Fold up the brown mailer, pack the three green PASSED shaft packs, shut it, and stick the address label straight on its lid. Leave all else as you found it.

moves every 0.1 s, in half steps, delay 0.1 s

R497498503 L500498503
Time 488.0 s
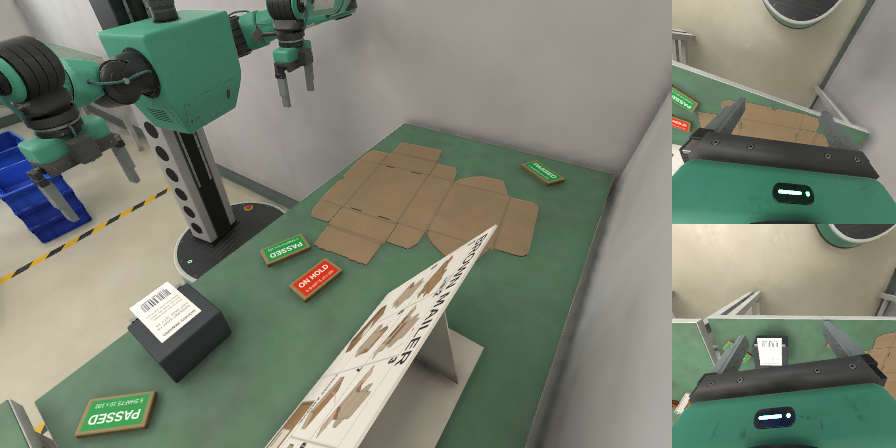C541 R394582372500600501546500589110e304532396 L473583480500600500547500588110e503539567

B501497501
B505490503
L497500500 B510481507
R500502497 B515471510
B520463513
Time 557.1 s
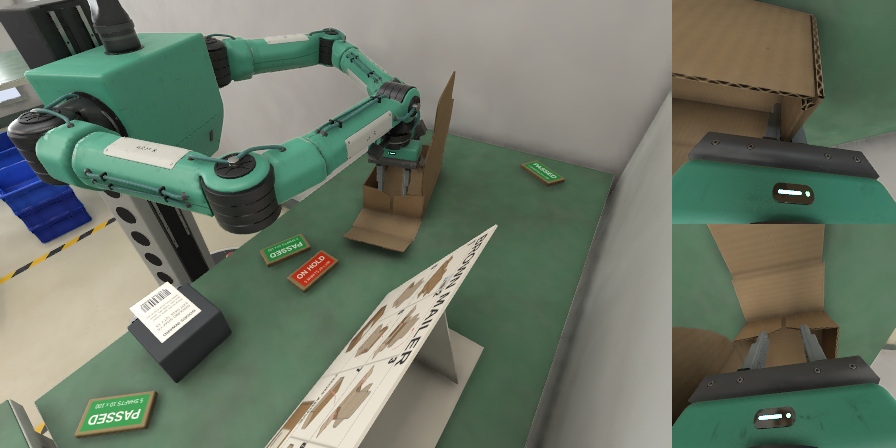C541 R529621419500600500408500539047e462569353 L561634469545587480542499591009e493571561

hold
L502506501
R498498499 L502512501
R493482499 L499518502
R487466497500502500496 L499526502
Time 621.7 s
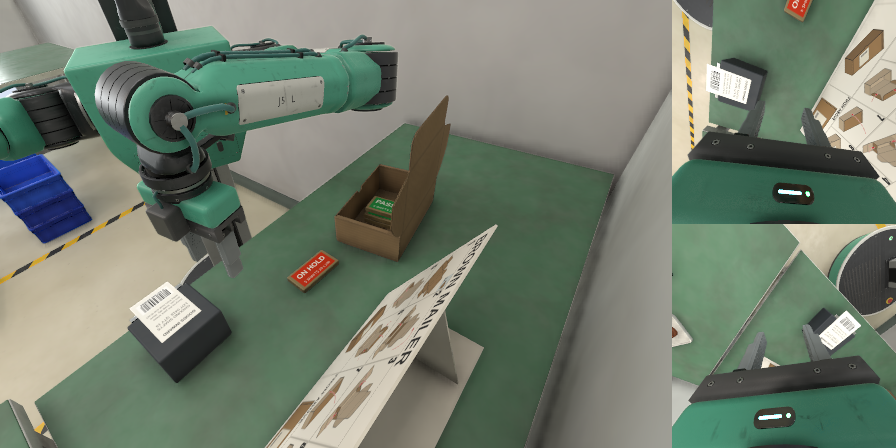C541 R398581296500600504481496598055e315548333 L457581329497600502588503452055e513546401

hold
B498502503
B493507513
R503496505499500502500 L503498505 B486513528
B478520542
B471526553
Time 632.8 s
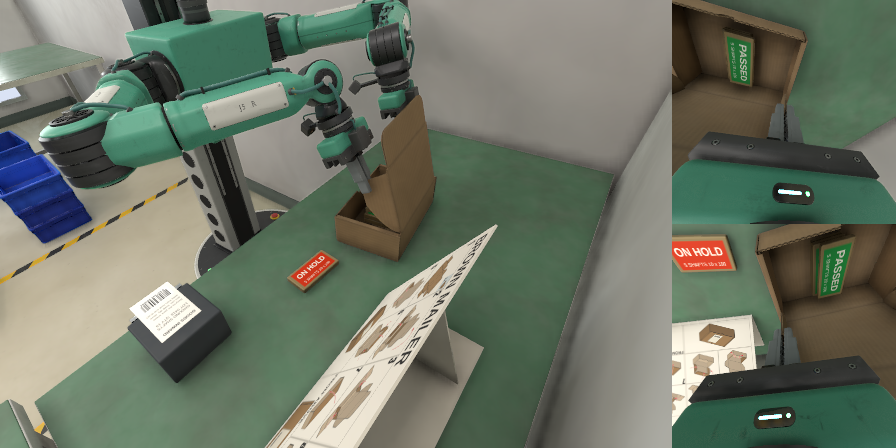C541 R512599390543586474553499585003e402555366 L539599436526595485546501589003e540547537

R487518507481500466500 L490514510488500483500
R487520507481500466500 L490516510488500483507
R488522506480502468500 L491516508488500483500
R488522506480502468500e478536495 L491516508488500483500e502508504
R491524505481500469500e480538496 L492516507488500483500e502502507
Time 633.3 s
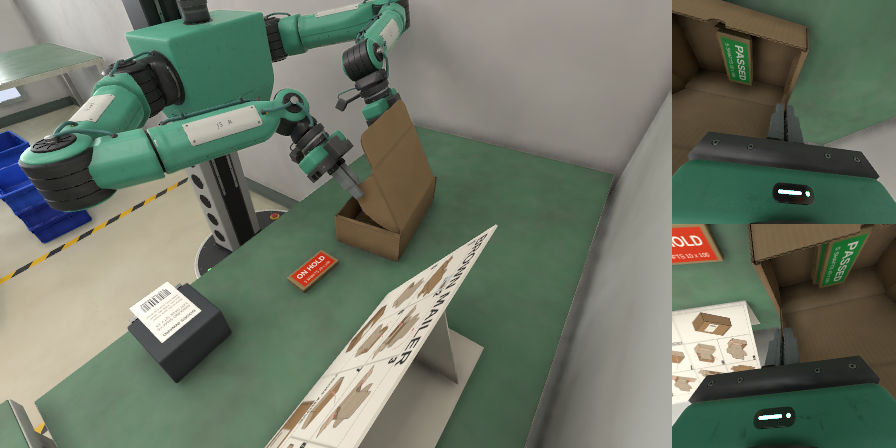C541 R509603392565566461553498585003e395562364 L536603438540588476547502588003e541548540

R492524504481500469500e481548498 L492514507488500483500
R492524504481502469500e487550500 L492514507488500483500
R493520502485502475500 L495510506491500485500
R495516503491500482500 L495506506495500491500
R497510500496500492500
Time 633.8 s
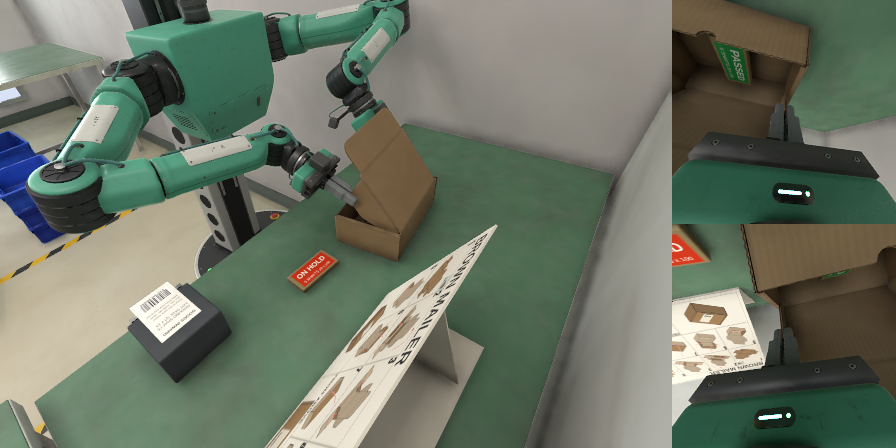C541 R507607394579538453552497585003e390573363 L534608439554578468547503588003e541549540

hold
hold
L499494502499500502522
hold
hold
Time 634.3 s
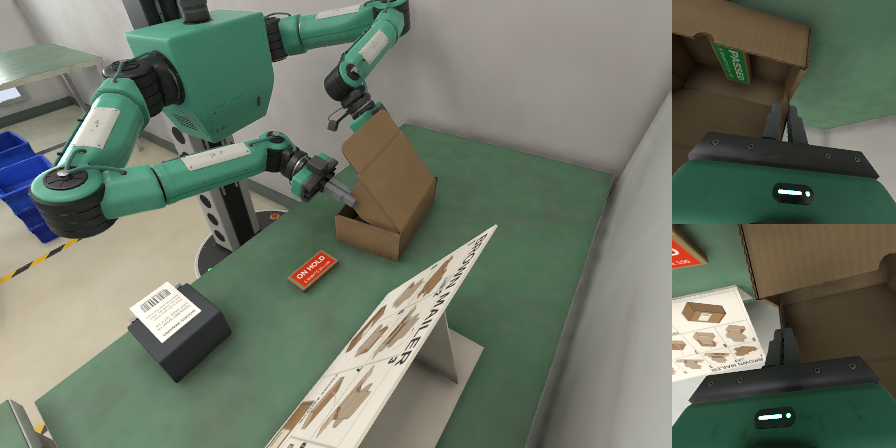C541 R506608394581533452552496585002e389575363 L534608439555577467548503588021e542549540

hold
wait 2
L497498503
L490486510
L479470514
L462446521
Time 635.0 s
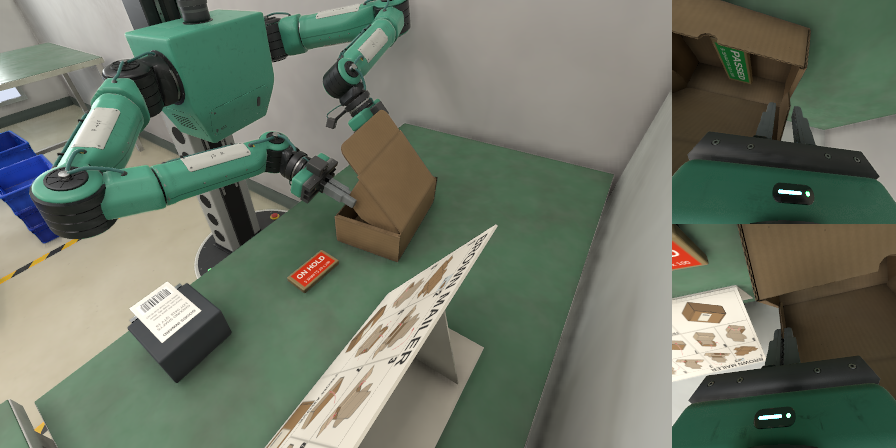C541 R506608394581533452552496585002e389575363 L532605441555577467548504588025e542548541

L451428525500500500497
L448416517502500501500e487448494
L451412504503500503497
L464408487506502502500
L487412474507504503497
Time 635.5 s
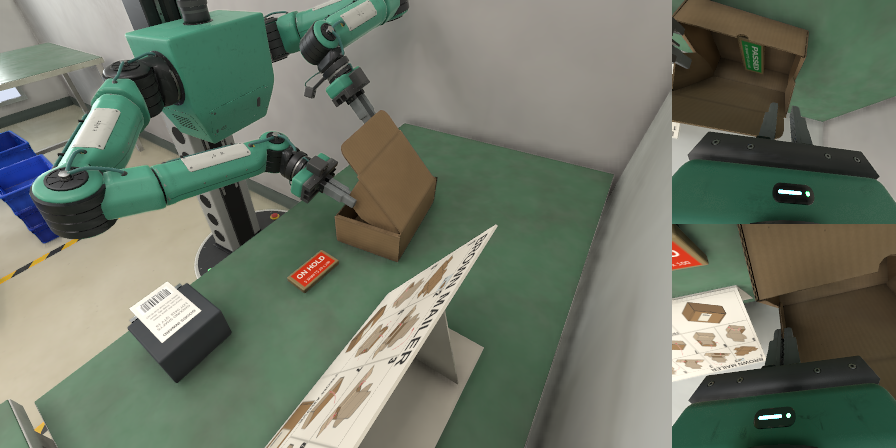C541 R506608394581533452552496585002e389575363 L520586443554578468548503588019e539538540

L521432465508504506500
L547458461505504507497e492486488
L541492472503502503500e498500490
L520516488502502501497
L495530503
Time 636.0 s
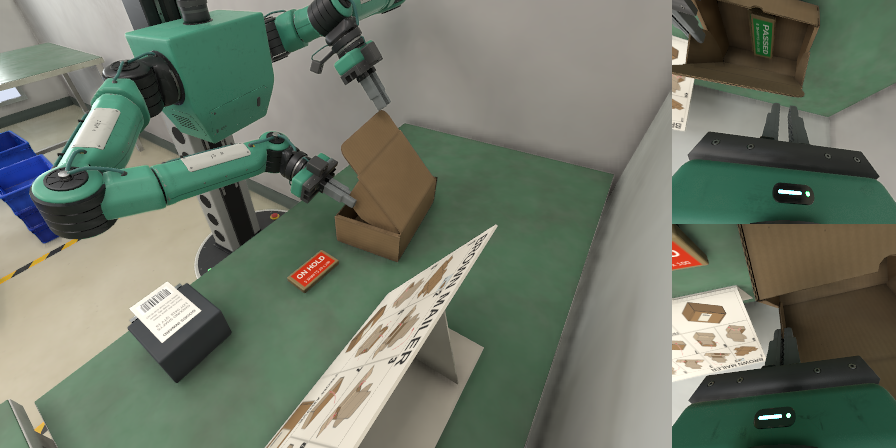C541 R506608394581533452552496585002e389575363 L526575435550582471550500586010e536531536

L477532515500500500497
L472538519
L477542515500500500497
L487548510
L492552507e505524494
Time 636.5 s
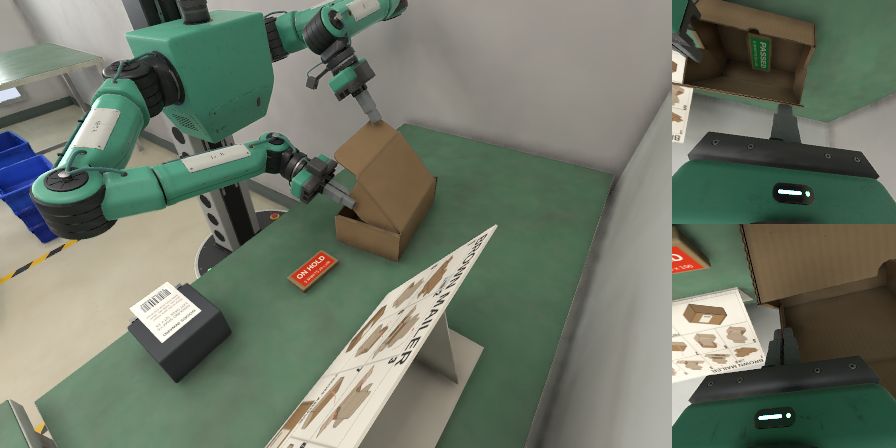C541 R506609394581534452552496585003e389575363 L522585437550582471551500586000e537536536

L497548503e504520495
L502538501
L503524500
hold
hold
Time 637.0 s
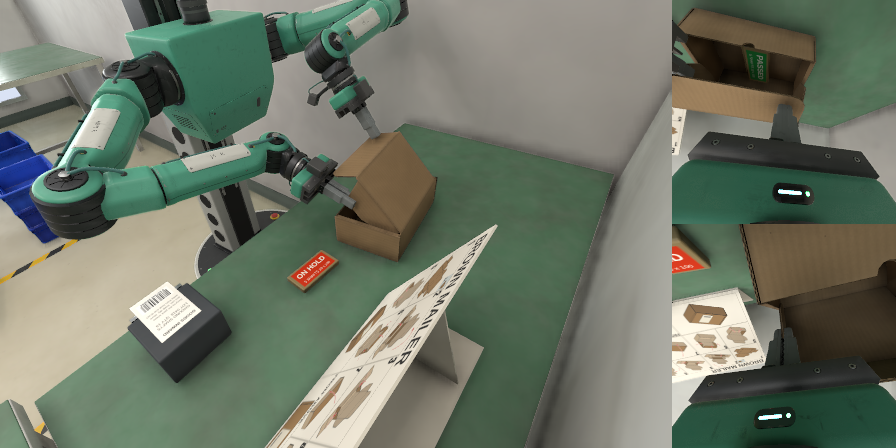C541 R506609394581535452552496585002e389575363 L522594437550582471551500586000e538540535

hold
R501496498498502499512
hold
R501496498500500500500
hold
R493496505
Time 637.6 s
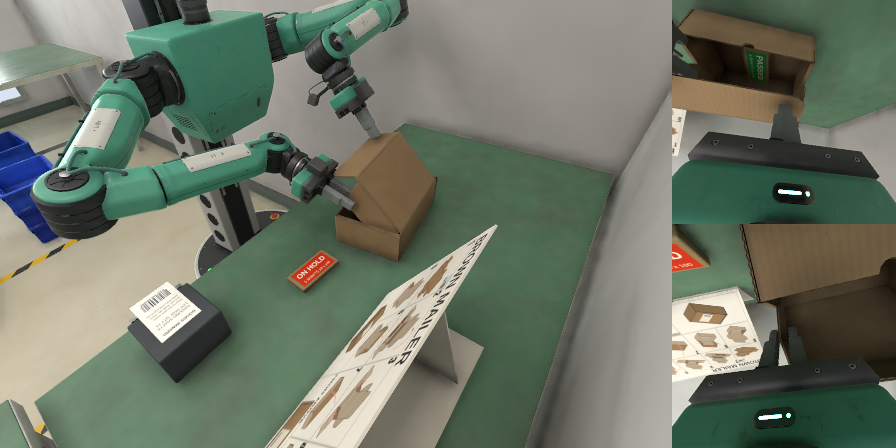C541 R506609393581534452552496585014e389575363 L522594437549582471551500586000e538540535

R480490512
R464482512502500504497
R452476505508500509500e462472493
R452472489513498516500e448456491
R460470473518496522497
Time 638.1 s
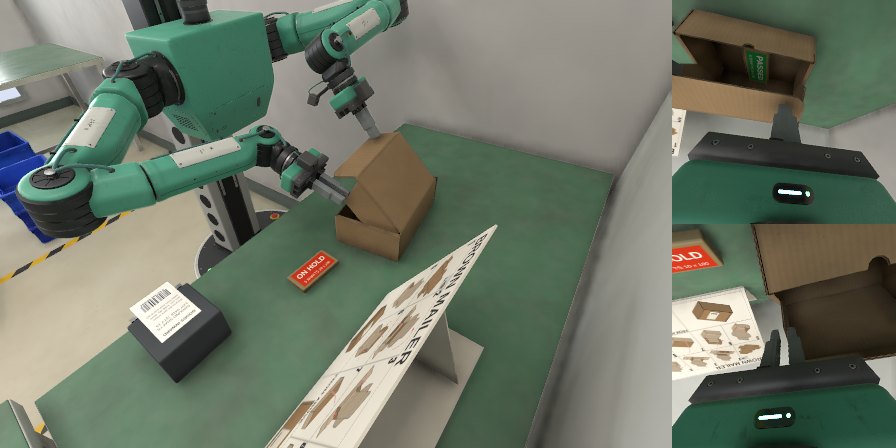C541 R499606395580538453552496585011e384572362 L522594437549582471551500586000e538540535

R478460467523496526500
R500444472524496527497
R519430480524494527500
R531424487524494527500
R542440496524494527500e553448507
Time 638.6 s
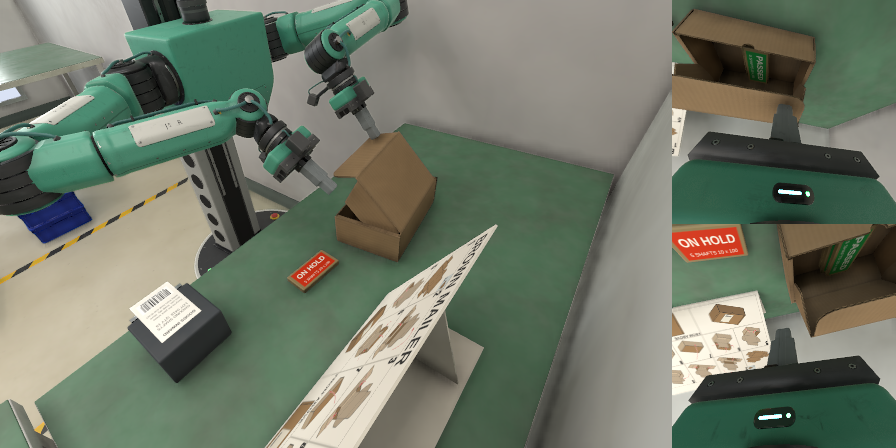C541 R497591387568566468550490586000e378556362 L522594437549582471551500586000e538540535

R556470507524494527500
R566502517524494527500 L500508500
R574522524524494527500 L501522498
R561532526520496524500 L501534496
R535536526513498516500 L501536496
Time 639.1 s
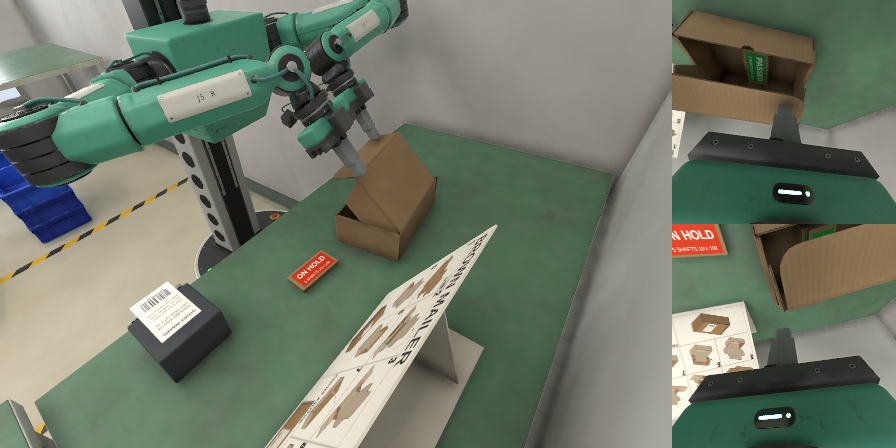C541 R512588389552585486549485586000e396550365 L522596437549582471551500586000e538542534

R505534522508498509500 L498528496
R486528517
R483520512 L500510497
R487516507 L501518498
R489514507e496498499 L503526497
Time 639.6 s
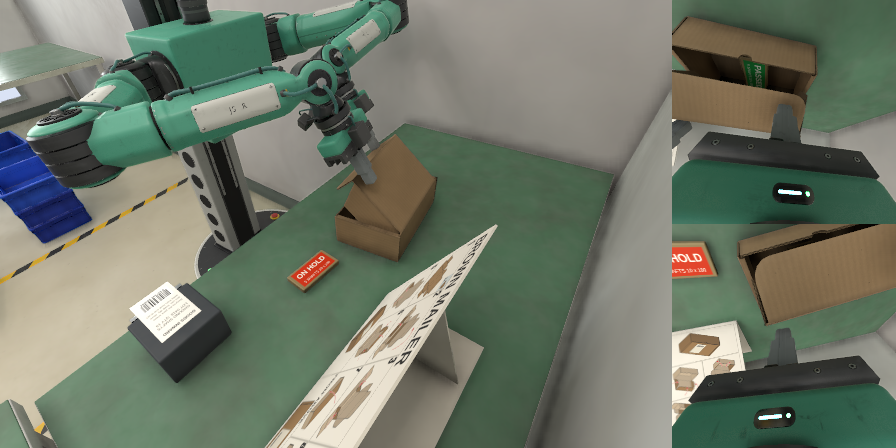C541 R514596394545589493549483586000e402553366 L521601437550582471550500586000e539545533

R489514507e496498499 L503530497
R489512507e494504498 L503528497
R488512506e493512497 L503526497
R491508505e498508499 L504520498
hold
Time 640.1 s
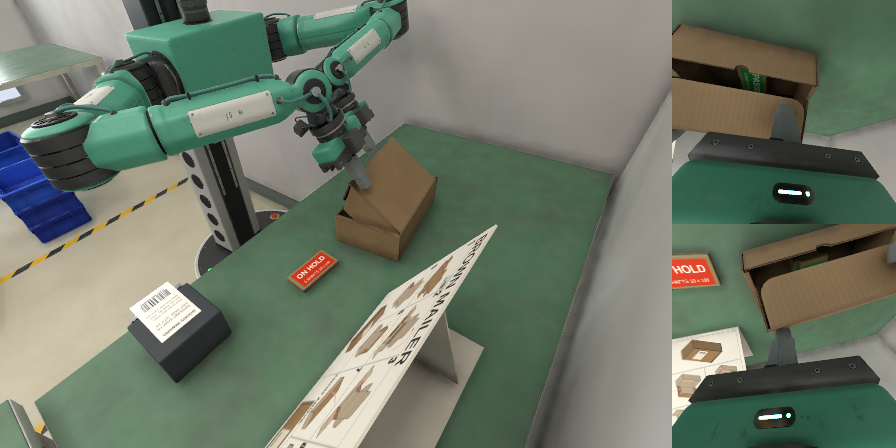C541 R511600395545589493549482586000e400554365 L522609436549582471551500586000e539549532

L504502501
hold
hold
hold
R493508505 L502506501
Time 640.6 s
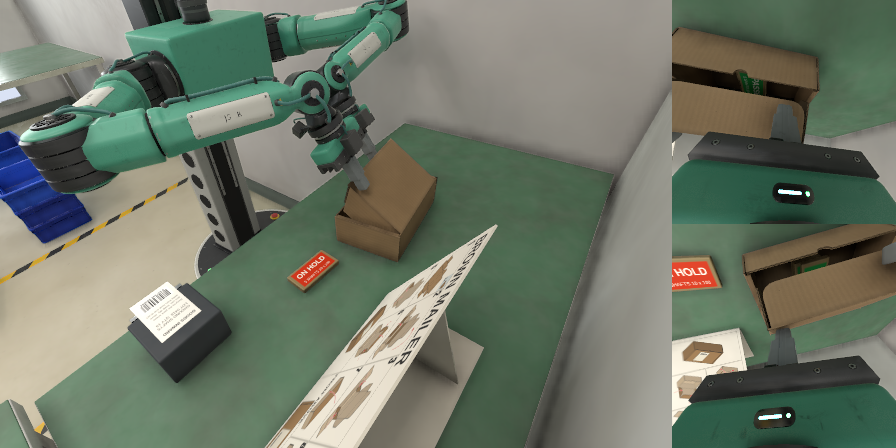C541 R511600395545589493549482586000e400554365 L522610436549582471551500586000e539549532

R491514508 L500516503
R488520508 L497524503
R488520508 L496524505e501512498
R488520508 L493522505e501510498
R489518507 L492518507e501512498
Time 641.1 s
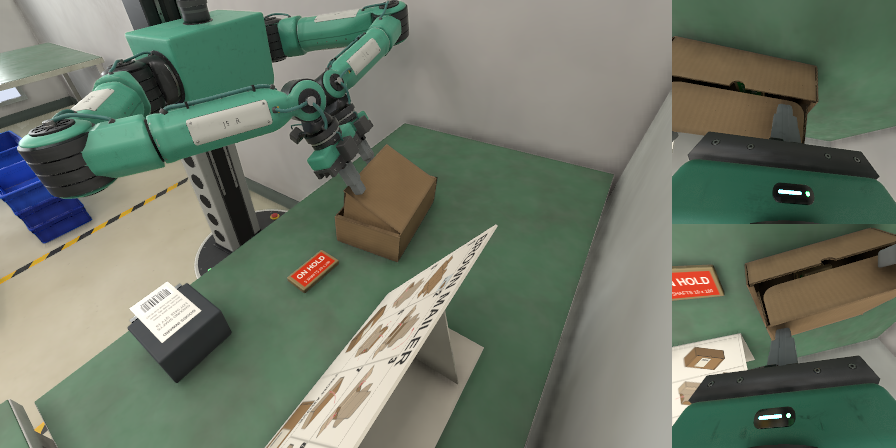C541 R508605397545589493549482586000e398556365 L520615437549582471551500586000e539552532

R493512505 L484508513e502504501
R497506503 L477492522e502492507
R496510505 L480462538
R492520507 L488442550
R491528508 L498444544
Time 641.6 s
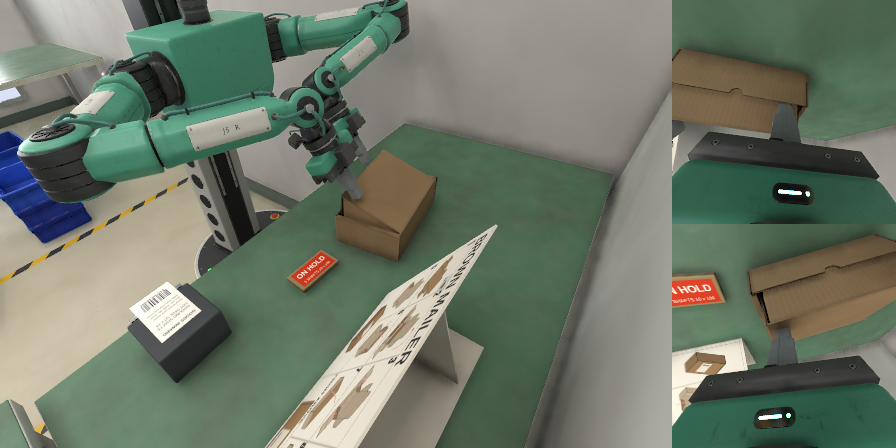C541 R507608398545589493549482586000e397557364 L516612443549582471551500586000e540550534

R491534508 L500458531500500500500
R492538507 L501476514
R493536505 L501492506
R496532505e504512501
R496528505e504506501
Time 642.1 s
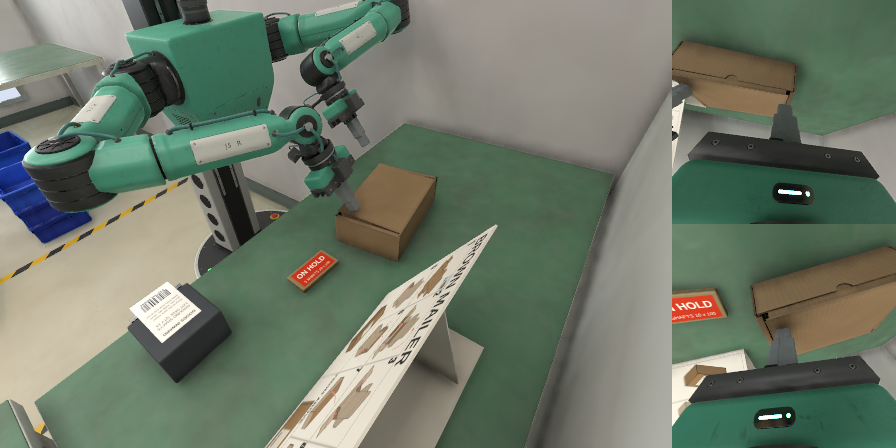C541 R506617399545589493549482586000e396562364 L516604448549582471551500586000e541546540

R496516505
R497504503
R497494503
R497482503
R497464503
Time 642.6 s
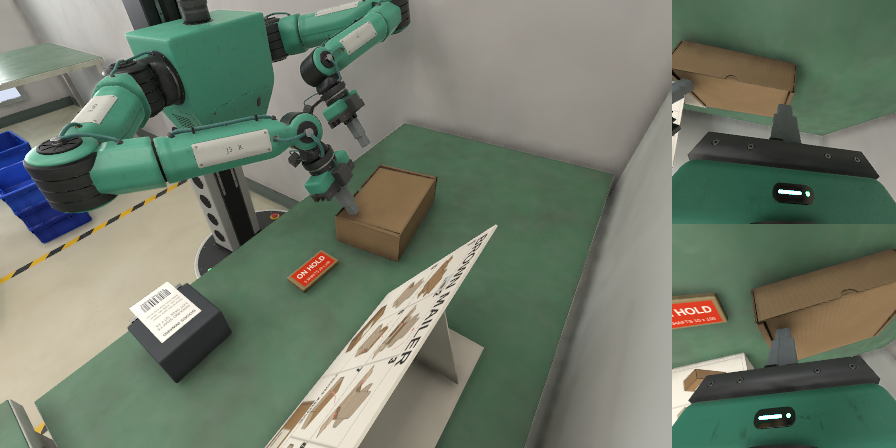C541 R505619399545589493549482586000e396562364 L516605448549582471551500586000e541546540

R499452502
R499458502
R500468503
R500482503
hold
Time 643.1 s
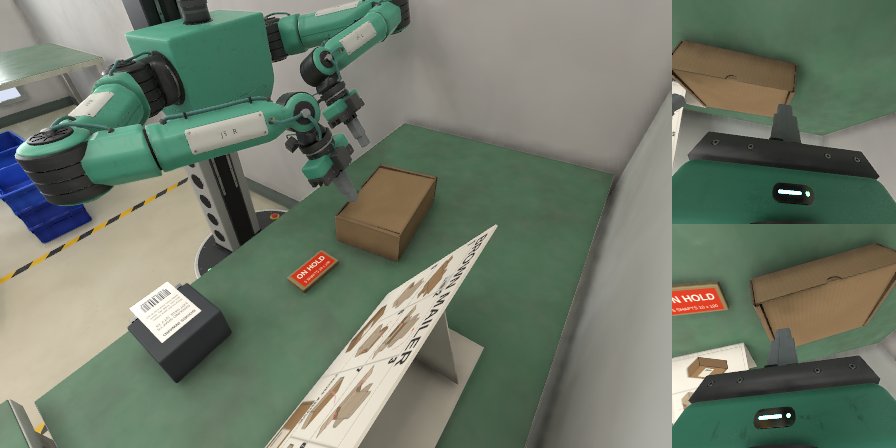C541 R505609399545589493549482586000e396558364 L516605448549582471551500586000e541546540

hold
R483494496494496501500 L501496496500508500507
R466488488489492501507 L503492487503516500509
R444480477480486502500 L506488477504526501500e501492508
R427476472473480504505 L508484468504534501506
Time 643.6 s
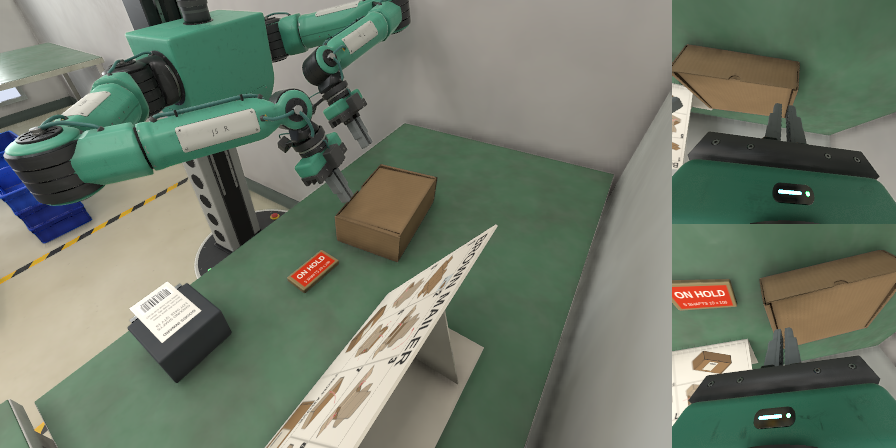C541 R501608397544589490545488588004e393558363 L517604446547582468558499582008e541546541

R417476469471478504500e425480494 L509484466506538502500
R416478468469478506500 L509484466507538501504
R414480466469478506500 L509484466507538501500
R414484466469478506503 L509484466506538502507
R414488466469478506500 L511486468504538501500
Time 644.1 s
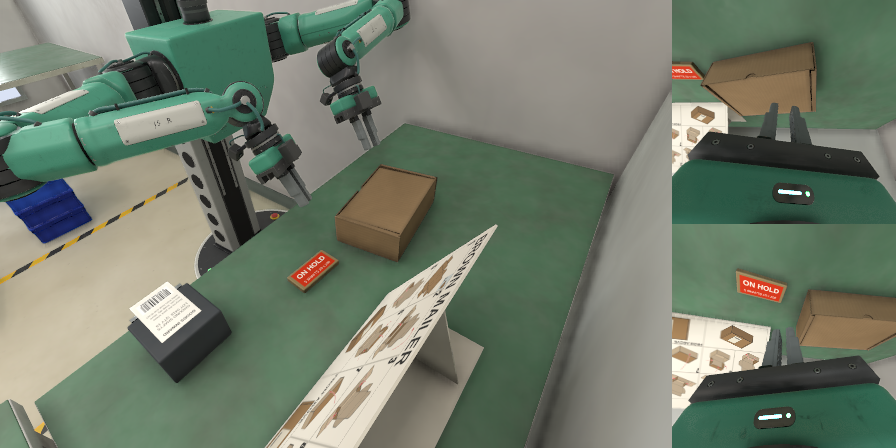C541 R476602386545585473524518596011e367554362 L520600435531586459584496554025e541544542

R414490466469478506504 L513484472504540501503
R414492466471478504500 L515486476507540501500
R414496466471478504500 L518486478507538501507
R415498465469478506500 L519486482506538502500e500504497
R415502465469478506504 L523486488506538502504
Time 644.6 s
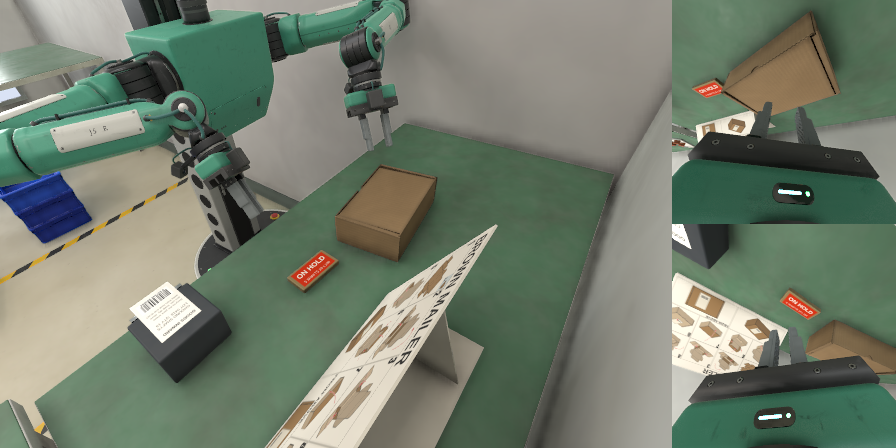C541 R453601376549578460502545589015e338559368 L524596428514589456598495520035e541546542

R417504466469478506500 L528488494507538501500
R416506468469478506504 L528490497507538501507
R417508466471476504500 L531488500507538501500
R417510466471476504500e394526586 L534488502507540501507
R417514466469478506500e399528593 L536490506507540501500
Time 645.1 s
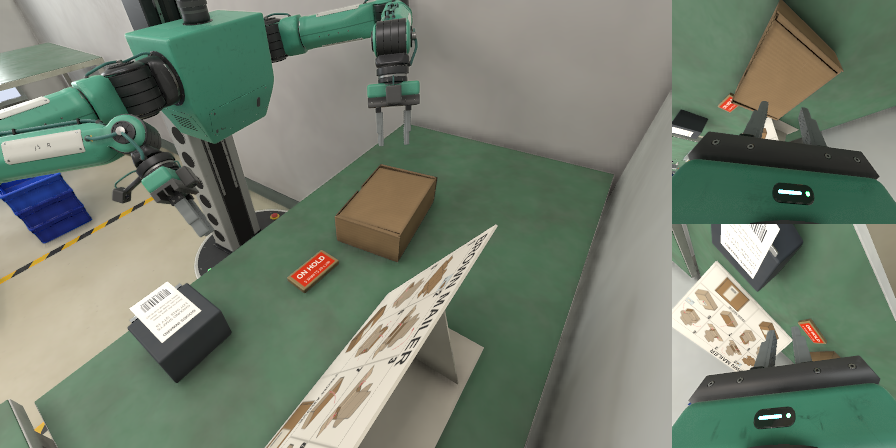C541 R433603368555569452484565574023e313565382 L532594427499591459599496488053e542548542

R421516467469478506503 L538492507507538501503
R423518468471478504500 L538490507507538501500
R423522468471478504504 L535492508506536502504
R424522469471478504500 L528492507504530501500
R429522470471478504500 L519492505503520500500
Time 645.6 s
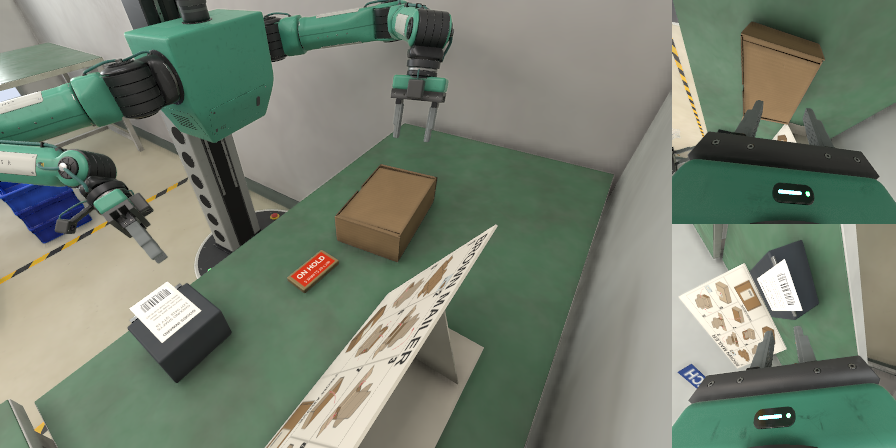C541 R412608358563557446468581549030e289569409 L541591428484593468589500454060e541551538

R444516477476482504500e473484555 L509494505501510498500
R460510486485488503500
R479504494492494501500 L500498503500500500500
hold
hold
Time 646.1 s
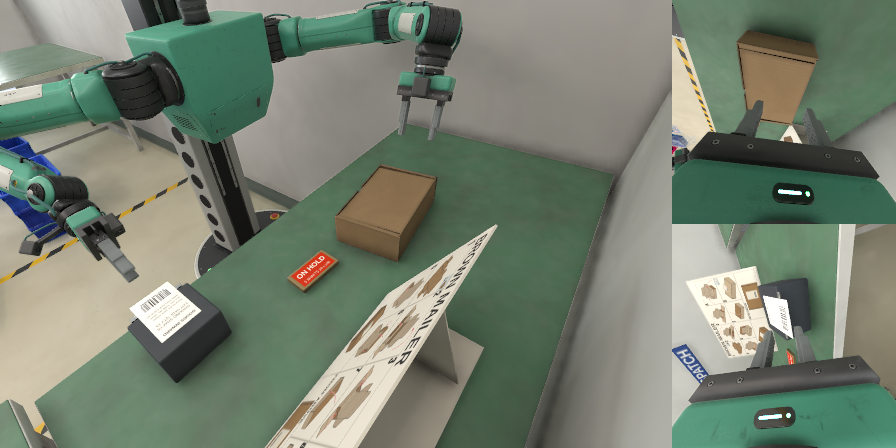C541 R401612353568550446461587531030e282564423 L543591428482594470586500448060e541552536

hold
hold
L500498503
R503496503 L502498504
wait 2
L500498503
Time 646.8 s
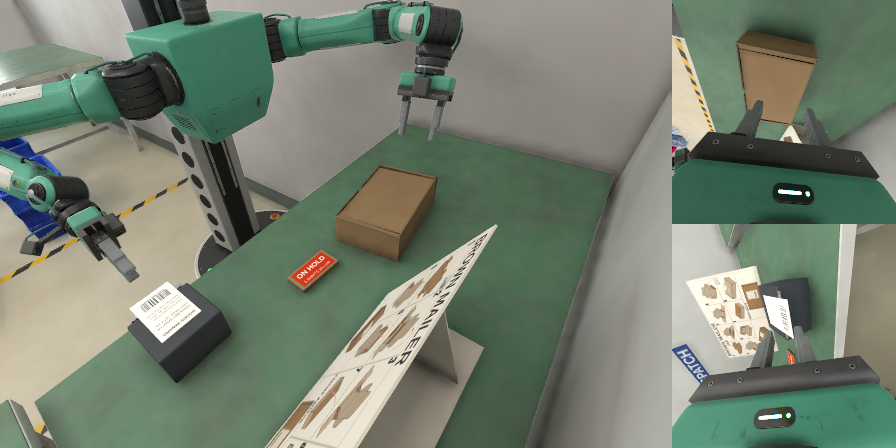C541 R401612353568550446461587531030e282564423 L543591428482594471586500448060e541552536

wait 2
R504504498495500496500
R509514495490500490500
R516522487487500484500
R525526482487500481500
R531520481490500487500
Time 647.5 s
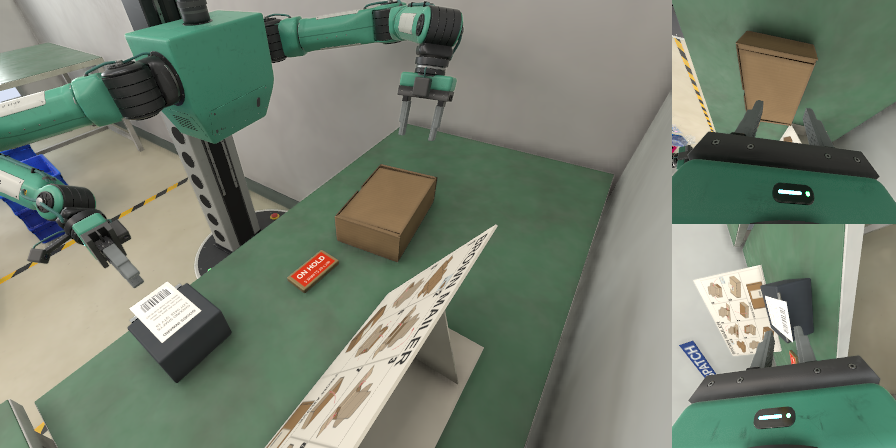C541 R404615351572540443469592525030e283581424 L543591428482594470586500448060e541552536

R531510481495500493500
R525504482
R521502486
R511500493
hold
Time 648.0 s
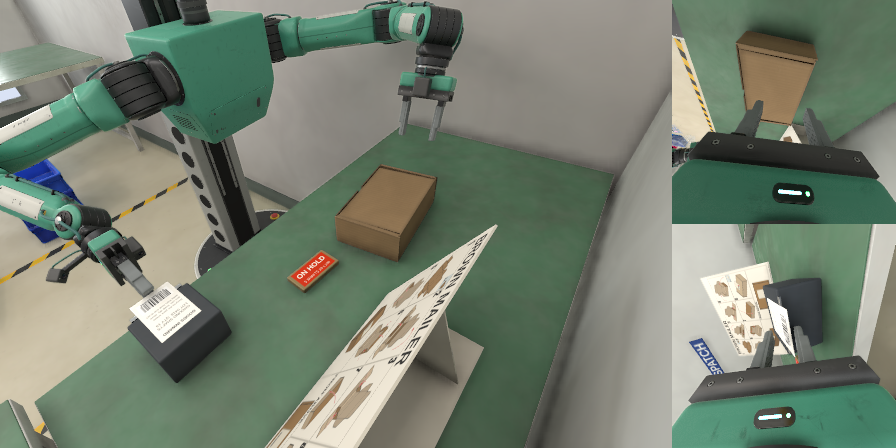C541 R411618346574534441473594522030e287587418 L544591428482594471586500448060e541552536

R499498502
R499498502500500500470
hold
hold
hold
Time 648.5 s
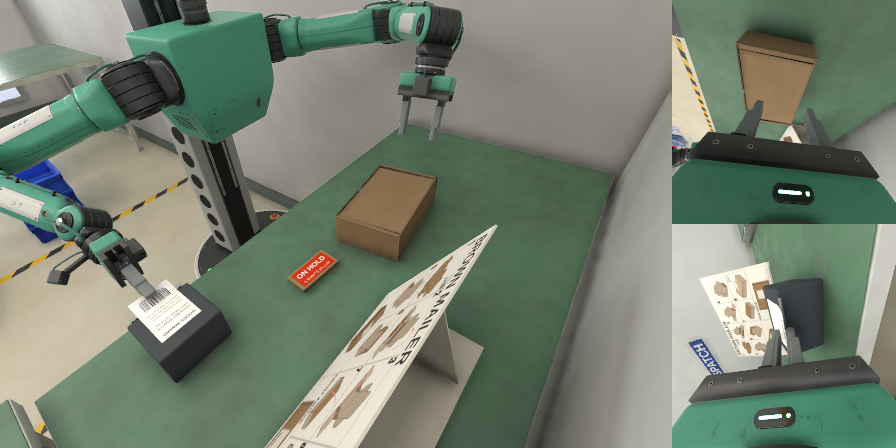C541 R411618345574534441473594521000e287587417 L544591428482594470586500448060e541552536

R499500504500500500500
hold
hold
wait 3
R499498504
R498486506
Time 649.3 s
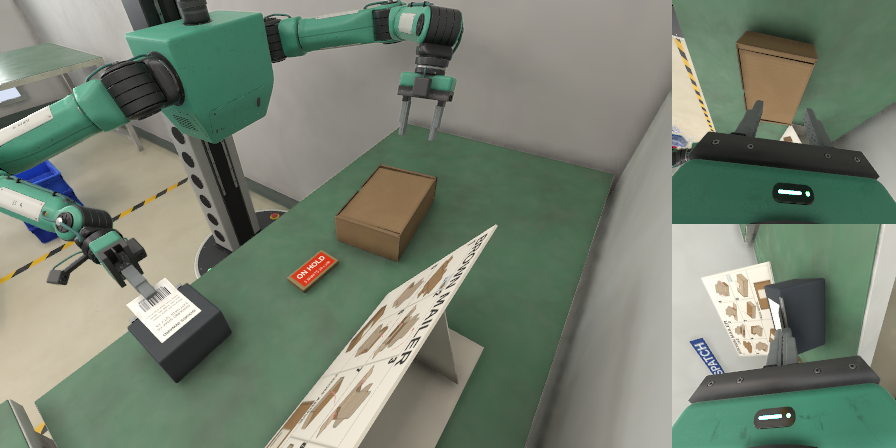C541 R411618345574534441474594521000e287588418 L544591428482594471586500448060e541552536

R495470506
R492454509
R492446509e492466501
R498442512e496472499
R506444512
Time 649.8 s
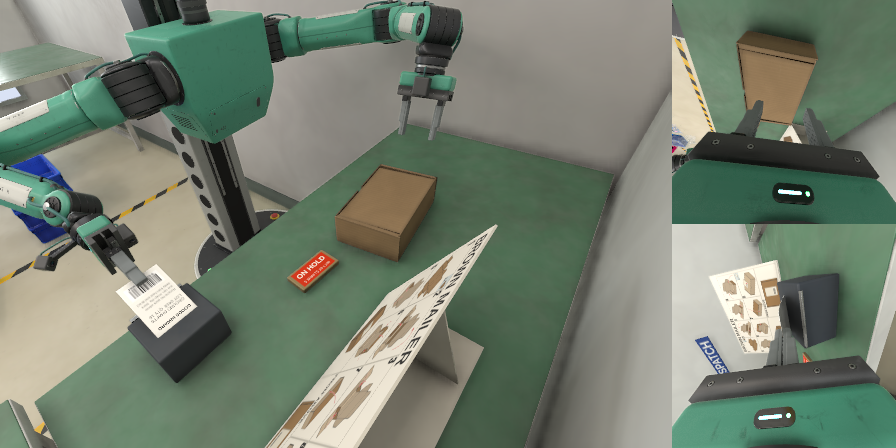C541 R410607347574534442473594521000e285580418 L543591428482594470586500448060e541552536

R528458523500498500500
R553474536
R574484545498498499500
R588488551498496499500e552524424
R594488556498496499500e566496406
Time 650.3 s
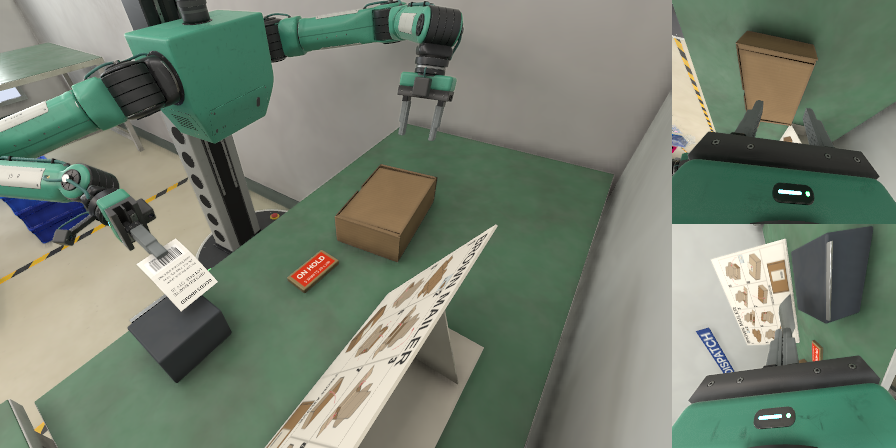C541 R423601355575534443473594521000e290580410 L544591428482594471586500448060e541552536

R593488557498496499500e579452394
R593490557498496499500e592422387
R593494557e615420387
R595494557500496500500
R595496557500496500500
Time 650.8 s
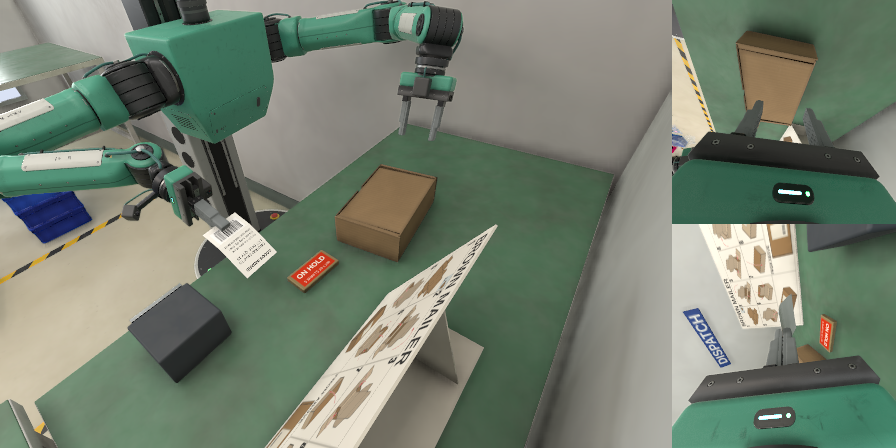C541 R451599371577533445473594519000e319565378 L544591428482594471586500448060e541552536

R594498556498496499500
R593496557500496497500
R593498557501496498500
R594500556500496500500
R594500556498496499500
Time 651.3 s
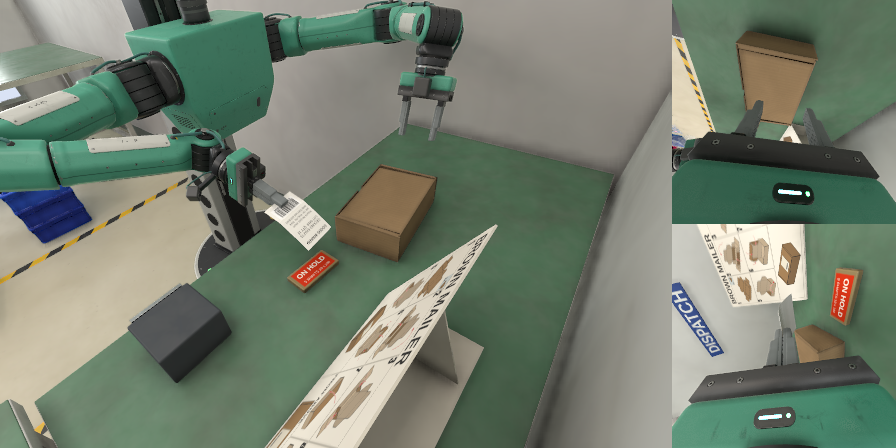C541 R476599385579532448473595518000e359555363 L544591428482594471586500448060e541552536

R594502556498496499500
R594502556
R592502554500496500500e629492512
R592504554e621496519
R594504553498496499500e618498526
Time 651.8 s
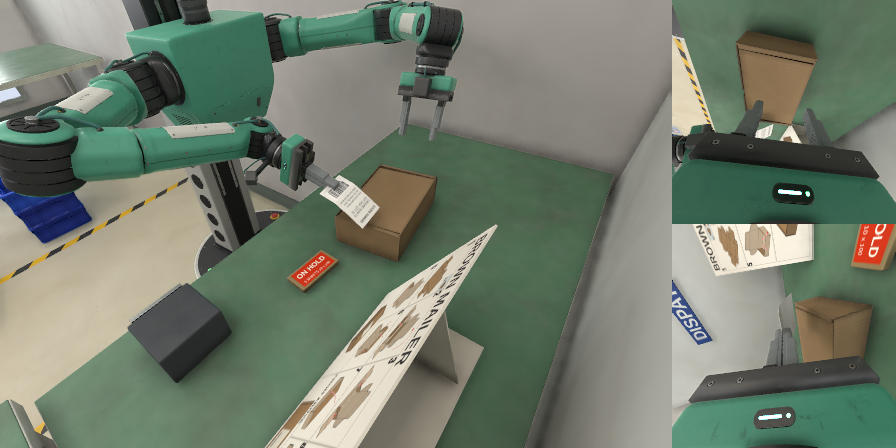C541 R501600399581532450473595517000e395553364 L544591428482594471586500448060e541552536

R592506552498496499500e608506531
R586506549e596508534 Le499496494
R567506539500496500500e573508531
R544500528
R520500514
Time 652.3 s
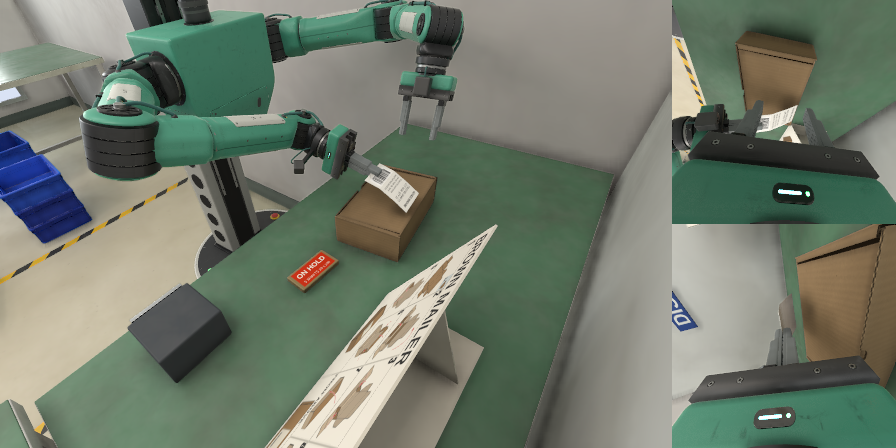C541 R521602410582531452473595516000e415554371 L544591429482594470586500448060e541551536

hold
hold
hold
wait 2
R497500500
hold
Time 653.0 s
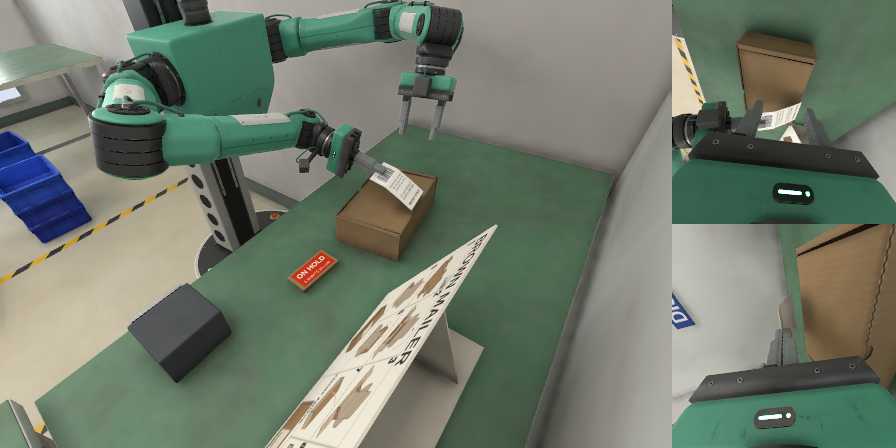C541 R523602411582531452473595516000e418554372 L544591429482594470586500448060e541551536

hold
hold
R492510504 L495504493503500497497
R487522507 L490512484507500495500
R485530509 L482524468511500493497
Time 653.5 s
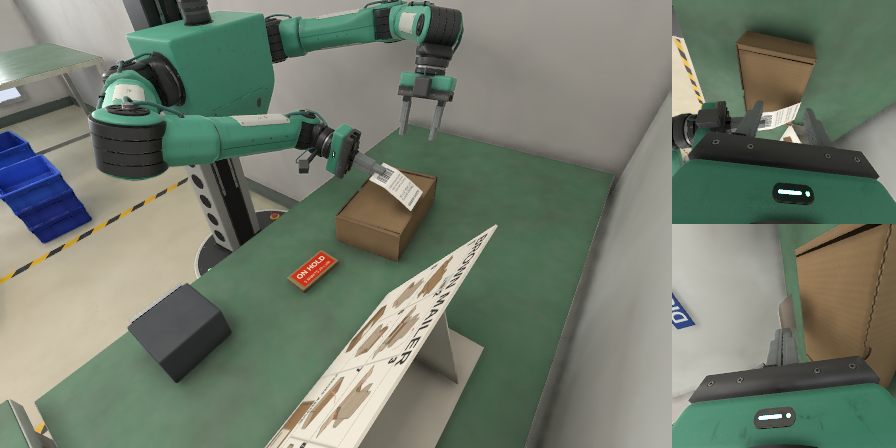C541 R522604411582531452473595516000e418556372 L543592427483594472586500448057e540551534

R485528509 L477534455515500491500
R485526509 L475542449519500490497
R485522509 L473544447519500487500e456498408
R487520510 L472544446519500487497
R487518510 L473542447519498487500
